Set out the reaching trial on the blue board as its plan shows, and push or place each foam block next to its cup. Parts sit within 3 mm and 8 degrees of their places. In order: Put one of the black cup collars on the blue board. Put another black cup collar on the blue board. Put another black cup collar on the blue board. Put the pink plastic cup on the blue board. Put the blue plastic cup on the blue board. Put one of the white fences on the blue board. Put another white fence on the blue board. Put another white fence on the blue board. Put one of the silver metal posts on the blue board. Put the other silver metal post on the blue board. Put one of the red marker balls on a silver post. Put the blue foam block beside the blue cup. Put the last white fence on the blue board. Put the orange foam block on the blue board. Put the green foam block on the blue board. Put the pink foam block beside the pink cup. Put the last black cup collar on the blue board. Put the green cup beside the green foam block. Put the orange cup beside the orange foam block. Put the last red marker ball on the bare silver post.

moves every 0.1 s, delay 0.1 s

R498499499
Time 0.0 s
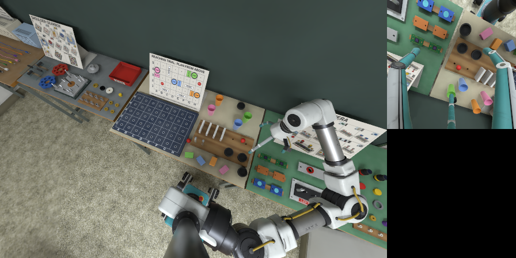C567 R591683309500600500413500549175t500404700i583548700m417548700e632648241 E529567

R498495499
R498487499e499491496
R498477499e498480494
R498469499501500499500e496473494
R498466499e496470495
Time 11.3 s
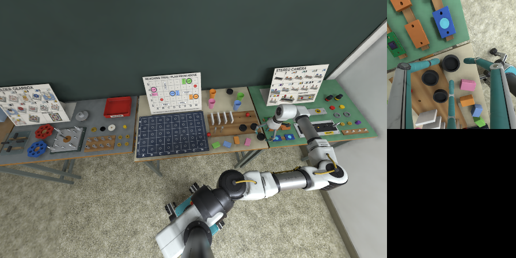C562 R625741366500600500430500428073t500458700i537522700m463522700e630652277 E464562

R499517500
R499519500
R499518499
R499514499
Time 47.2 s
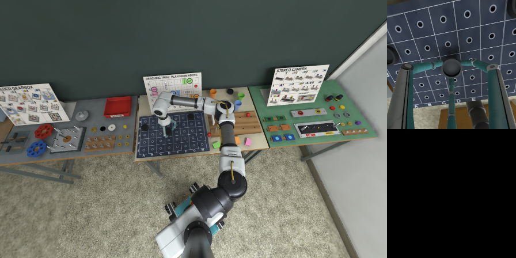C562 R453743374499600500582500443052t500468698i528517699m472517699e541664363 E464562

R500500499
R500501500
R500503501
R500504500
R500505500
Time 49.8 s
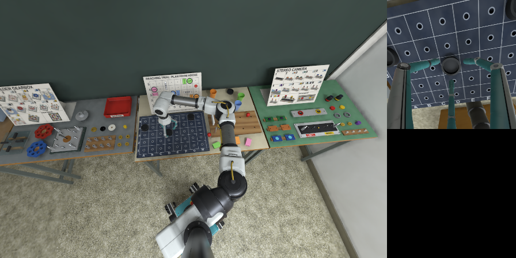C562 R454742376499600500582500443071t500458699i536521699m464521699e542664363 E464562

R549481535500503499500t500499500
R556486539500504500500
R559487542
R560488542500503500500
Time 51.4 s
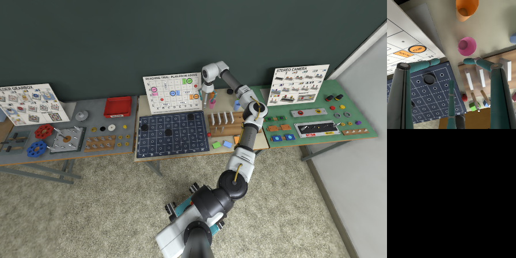C562 R526726428499600499574500432071t500457699i536521699m464521699e576656354 E464562

R533500523
R523508515501502500500
R513512508
R506512503
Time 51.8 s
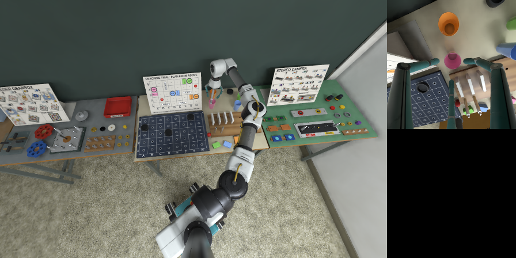C562 R536727436499600499572500431071t500457699i536521699m464521699e575656354 E464562

hold
hold
hold
hold
R499502498t500502500i498498500m503498500
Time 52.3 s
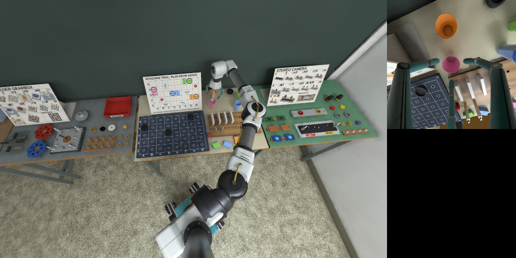C562 R537730437499600500572500430071t500457699i536521699m464521699e575657354 E464562

R499505499t500508499i491494499m510494499
R499511499t500503500i497498500m503498500
R500516499t500499501i502501501m497502501
R500519499t500497501m494503501
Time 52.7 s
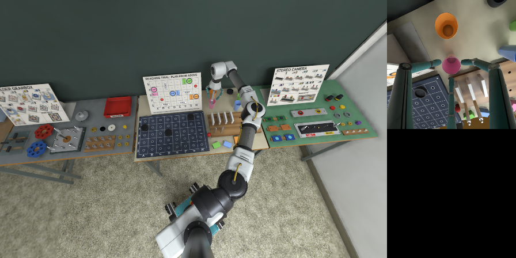C562 R537732437499600500572500430060t500462699i531518699m470518699e574657354 E464562

R500518499
R500514499
R500510498
hold
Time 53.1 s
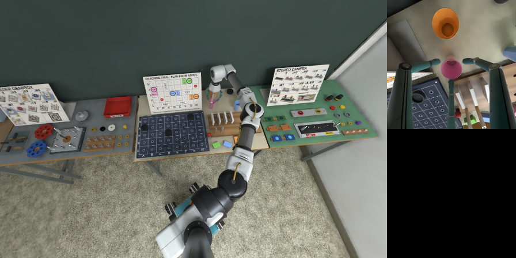C562 R537738437500600499572500430067t500460700i535520700m465520700e574660355 E464562

hold
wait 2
Rt500506500i495498500m505498500
hold
Rt500506500i495498500m505497500
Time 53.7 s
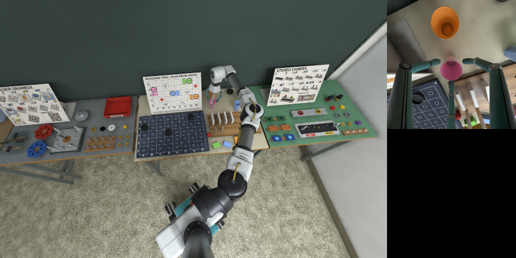C562 R537739437499600500572500430065t500462700i534519700m466520700e574660355 E464562

Rt500506500i495497500m505497500
Rt500506500i495497500m505497500
Rt500506500i495497500m505497500
Rt500503499i497498499m503498499
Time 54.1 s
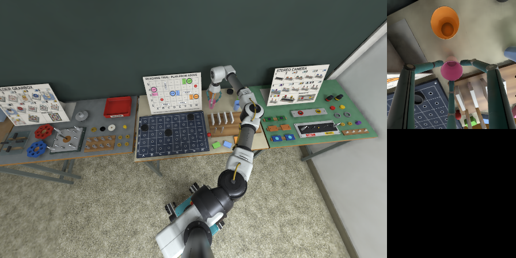C562 R537739437499600500572500430050t500470700i528516700m472516700e574660355 E464562

Rt500507498i492495498m508495498
Rt500511497i487492496m514492496
Rt500512497i485491496m515491496
R500496498
R500491498m515491496
R497482496
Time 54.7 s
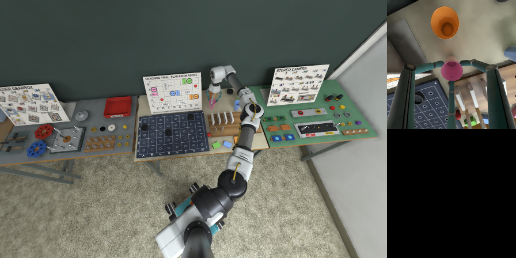C562 R537739437499600500572500430048t500472699i527516700m473516700e574660354 E464562

R493472493
R483467484
R470468473
R457475463e505492498
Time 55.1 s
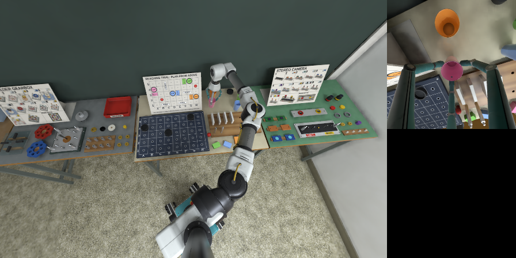C562 R536733436499600500571500430047t500472699i527516700m473516700e575658354 E464562

R448483457e501494500
R442490455
R439494454
R437496456
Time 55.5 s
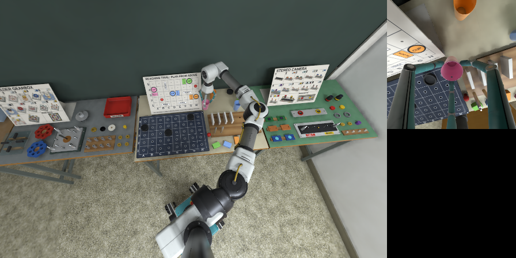C562 R520727424500600500571501430047t500472699i527516700m473516700e577656354 E464562

R436497457
R435497460
R434497461
R432496464
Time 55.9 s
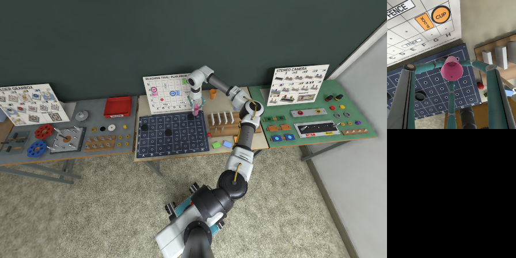C562 R500726411500600500571500430047t500472699i527516700m473516700e571656356 E464562

R431496465e458499513
R430496468
R430497470
R430496473
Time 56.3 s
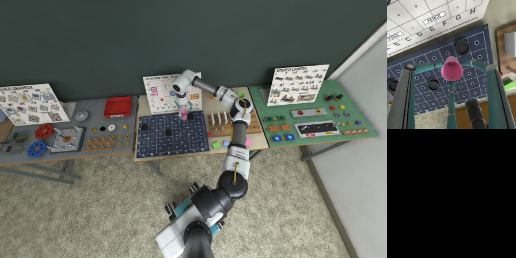C562 R478725400500600500572500430047t500472699i527516700m473516700e558656360 E464562

R429497474
R428497477
R427497479
R426496481
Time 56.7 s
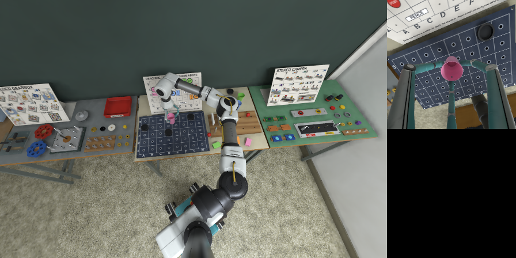C562 R456724392500600499572500430047t500472699i527516700m473516700e540656363 E464562

R426496483
R426496485
R428497487
R433497489
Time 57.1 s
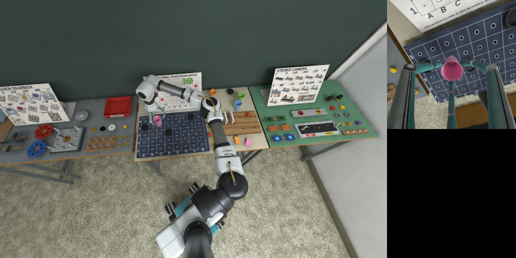C562 R433724387500600499572499430047t500472699i527516700m473516700e518655361 E464562

R440498492
R451502494
R464509496
R478514497
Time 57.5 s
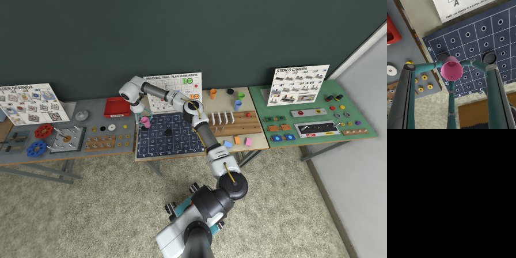C562 R413723385500600499572499430047t500472699i527516700m473516700e497654355 E464562

R489515498
R496510499
R499505499
hold
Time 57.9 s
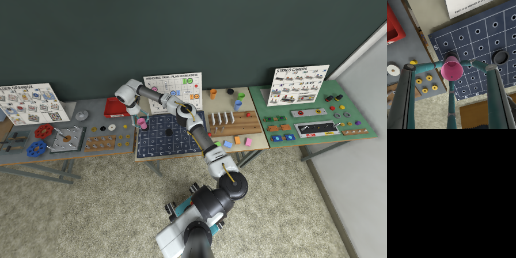C562 R407728385500600499571500430047t500472699i527516700m473516700e491656352 E464562

Rt500510498i485492496
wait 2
R500499499
R501499501
R501500501
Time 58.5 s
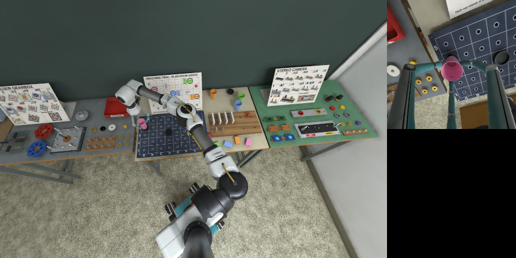C562 R407729385499600500572500430047t500472699i526516699m473516700e491657352 E464562

R500502501
R500503499
R500504499
R500505499
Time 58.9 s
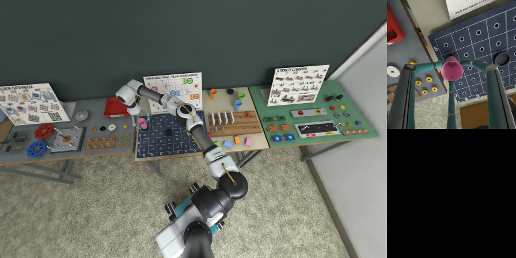C562 R407729386499600500572500430047t500472699i526516699m473516700e491657352 E464562

R500505499
R500505498
R500504498
R500504498
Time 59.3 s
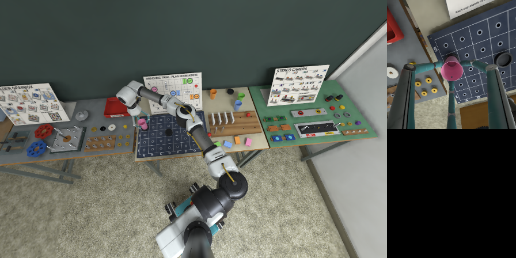C562 R407732386500600500572500430047t500472699i526516699m473516700e490658351 E464562

R501504499
R500503498
R500502498
R500501498
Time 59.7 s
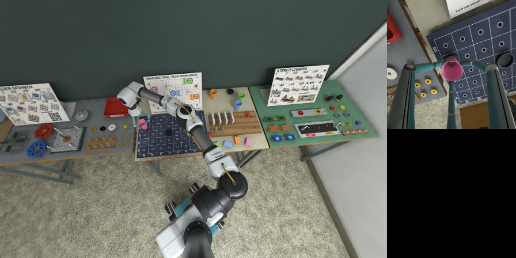C562 R407733386500600500572500430047t500472699i526516699m473516700e490659351 E464562

hold
hold
R500499498t500505499i493495498m508496498
R500497498t500501500i500500501m500500501
Rt500499500i501501500m499501500
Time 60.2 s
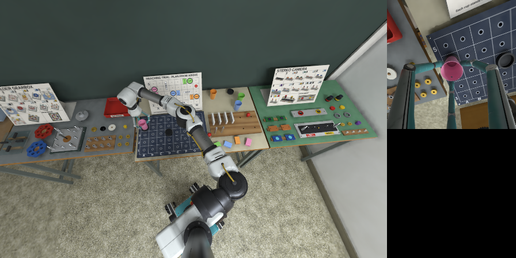C562 R407733386499600500572500430048t500471699i527516699m473516700e490659352 E464562

Rt500499500i501501500m499501500
R501497499t500498500i501501500m498501500
Rt500497500i502501500m498501500
R501495499t500491500i507503500m493503500
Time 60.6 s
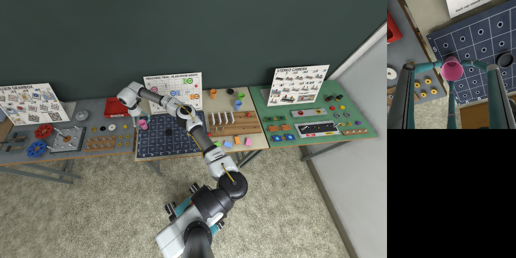C562 R407733386500600500572500430053t500469700i528518700m471518700e490659351 E464562

R500491498
R501481498t500494500m496502500
R504470499
R516462503
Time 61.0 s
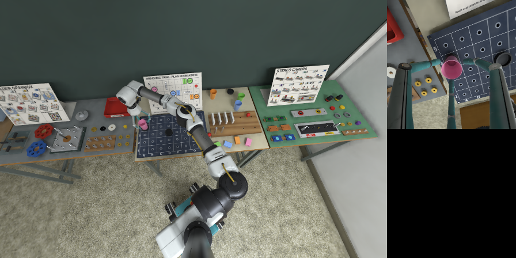C562 R408730386500600500572500430068t500460700i535520700m465520700e491658352 E464562

R530460506500501500500
R548467511500502499500
R560476514
R567487516500502499500
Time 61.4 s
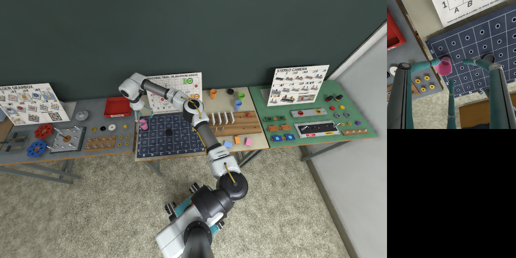C562 R418719389500600500571500429068t500460700i535520700m465520700e499652356 E464562

R569493516500502500500
R570497516
R570498516499502500500
R570498516
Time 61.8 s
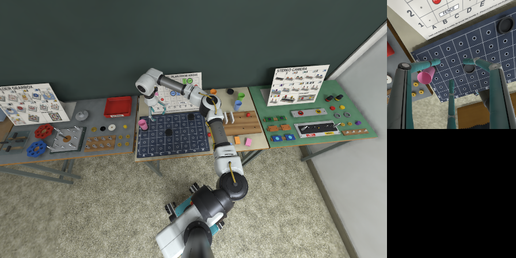C562 R439716394499600501569501428068t500460700i535521700m465520700e521652362 E464562

R570499516499502499500
R570499517500502499500
R570499517500502499500
R570499517
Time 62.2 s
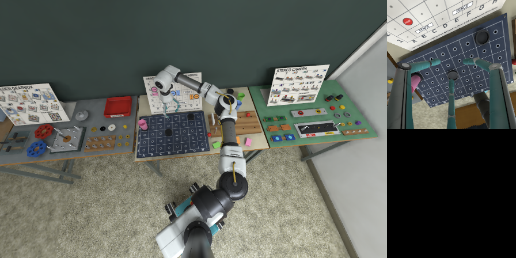C562 R462716400499600500568501426068t500460700i535521700m465520700e541653363 E464562

R570499516500502500500
R570498516
R570498516500502500500e550498487
R570498517500502499500
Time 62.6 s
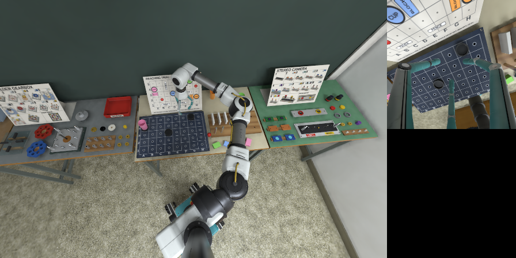C562 R484716405499600500566501425068t500460700i535521700m465520700e559653360 E464562

R570498517
R570499517500502499500
R570499516
R570499516500502500500
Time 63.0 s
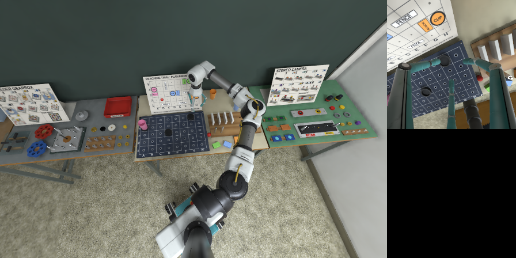C562 R506717411500600500565500424068t500460700i535521700m465520700e573653355 E464562

R570498516500502500500
R570498517500502500500
R570498517500502499500
R570498517500502499500
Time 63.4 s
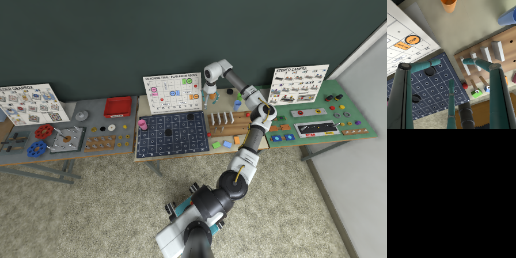C562 R528717417499600500563500422068t500460700i535521700m465520700e585653349 E464562

R570498516
R570498516500502500500
R570499516
R571499516500502500500
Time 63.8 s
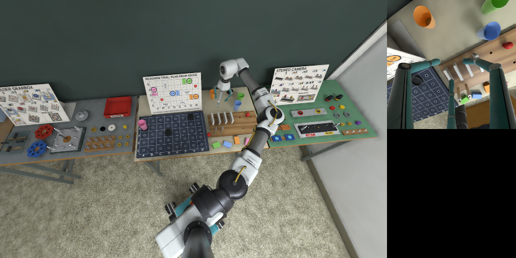C562 R551717423499600499562500421068t500460700i535521700m465520700e592653344 E464562

R570500516501502499500
R568503515501502499500
R563508514501502499500
R553515512
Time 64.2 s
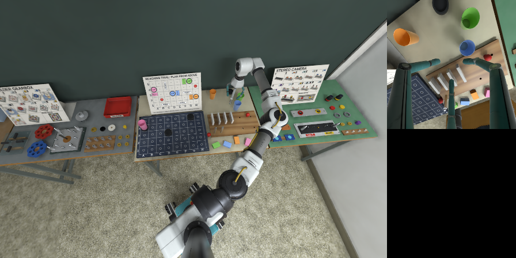C562 R573718429499600500560500420068t500460700i535521700m465520700e595653342 E464562

R543521510
R528524506501501499500
R517525502
R507520500
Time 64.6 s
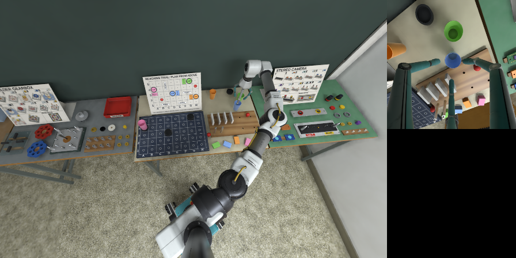C562 R587725432500600500559500419068t500460700i535521700m465520700e595654342 E464562

R503515499
hold
R499503498
hold
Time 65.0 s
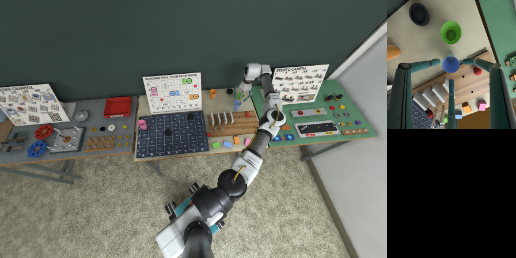C562 R588730432500600500559500419068t500460700i535521700m465520700e595656342 E464562

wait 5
R499498497
hold
hold
R499498498
R499498498
hold
hold
R499501498
R499505499
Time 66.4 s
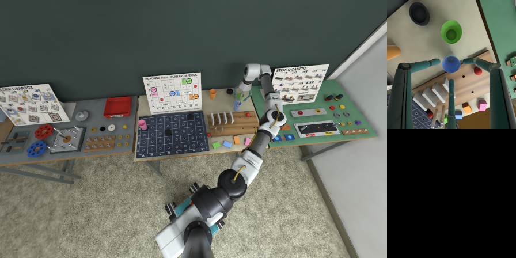C562 R588730432500600500559500419068t500460700i535521700m465520700e595656342 E464562

R500511499
R500516499
R500519498
R499518498
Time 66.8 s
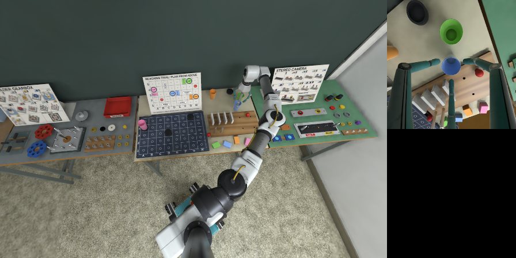C562 R588734433500600500559500419068t500460700i535521700m465520700e595657342 E464562

R499514498
R500509498
R500504498
hold
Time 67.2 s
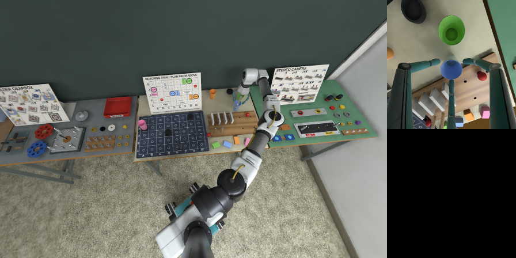C562 R588739433500600500559500419068t500460700i535521700m465520700e594658342 E464562

hold
hold
R499498498t500505500i495497500m505497500
hold
Rt500505500m505497500
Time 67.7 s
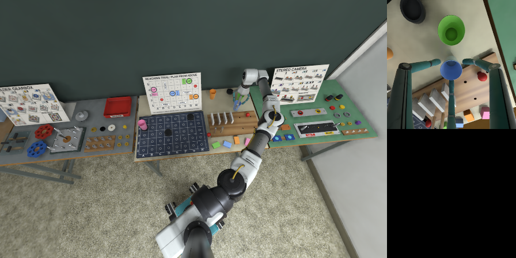C562 R588739433500600500559500419062t500462700i533519700m467519700e594659342 E464562

Rt500505500i495497500m505497500
Rt500505500i495497500m505497500
Rt500505500i495497500m505497500
Rt500501500i499499500m502499500
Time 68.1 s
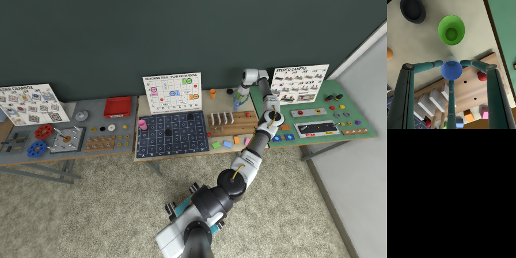C562 R588739433500600500559500419050t500468700i527516700m473516700e594659342 E464562

Rt500505499i493496498m507496498
Rt500509497i488493496m512493496
Rt500512497i485491495m515491495
R499496498
R499491498
R497483498
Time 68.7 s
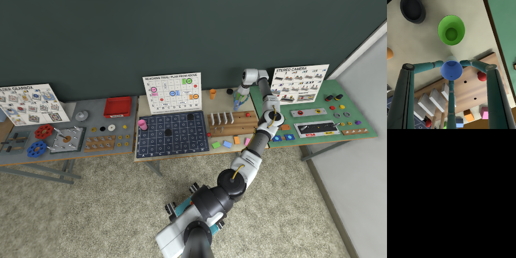C562 R588739433500600500559500419047t500470699i526515699m474515699e594659342 E464562

R493474497500499500500
R480471496500498500500e496490504
R462474495500497500500e493492506
R445481492500496500500
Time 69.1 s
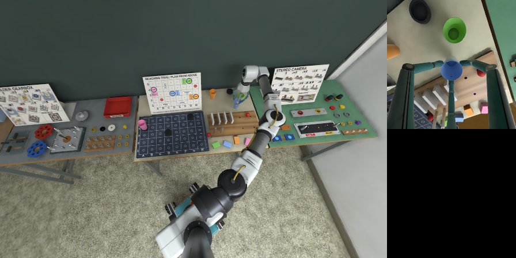C562 R585732432500600500560500420047t500470699i526515699m474515699e594657342 E464562

R434487490500496500500
R430492488499495500500
R428494486499495500500
R428495484499495501500
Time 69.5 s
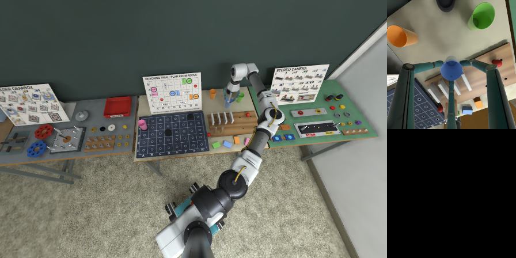C562 R564728430500600500563500423047t500470699i526515699m474514699e593655343 E464562

R427496482500495501500
R429495480500496501500
R429495478500496500500m515493496
R430495476500496500500
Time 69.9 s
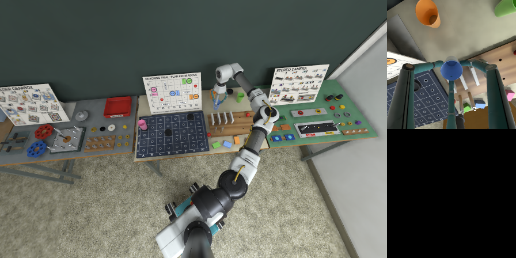C562 R541727425500600500567500426047t500470699i526515699m474515699e588655347 E464562

R430496474500495500500
R431495472500495501500e477498513
R432495471500495501500e474499514
R433495469500495501500e471499515
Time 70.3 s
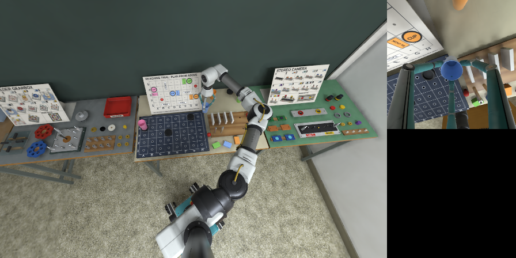C562 R519726417500600500571500430047t500470699i527515699m475515699e581656351 E464562

R433495467499495500500
R434496465499495500500
R435496463500496500500
R437496461500496501500
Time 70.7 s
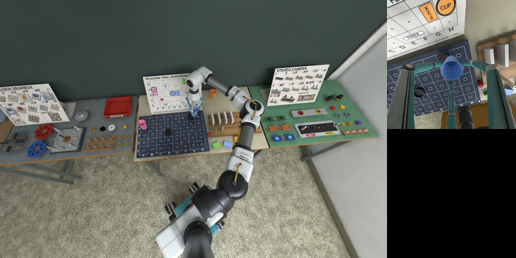C562 R498725407500600500575500434047t500470699i527515699m475515699e572655356 E464562

R438495459500495501500
R439495458500495501500
R440495456500495500500
R442495455500496500500e460498509
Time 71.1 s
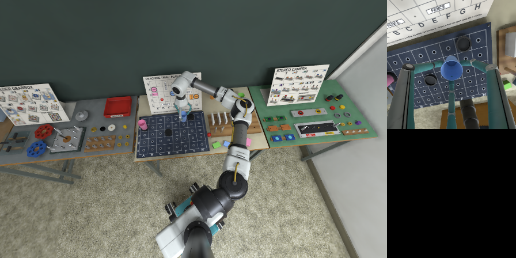C562 R478724395500600500578500438047t500470699i527515699m475515699e562656359 E464562

R445495455500496500500
R450496458500496501500
R456498461499496501500
R465503468
